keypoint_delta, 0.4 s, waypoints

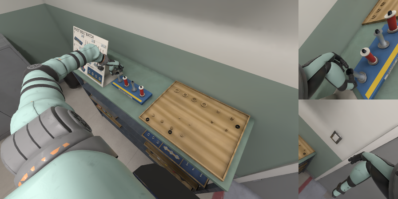R 506 75 -24, 0 100 0, 64 0 76, 81, tips 13 -10 103, 18 89 104, 3 90 105. L -233 494 632, 0 100 0, -80 0 -60, 13, tips 14 -21 91, 14 -57 92, 6 -37 59. Base. Head 40 47. Camera 583, -4 77 63, 100 6 0

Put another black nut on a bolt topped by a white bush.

R500500500499500500500500500 L502487497497500498504500504t500502500i500498499m500500504 B500499500
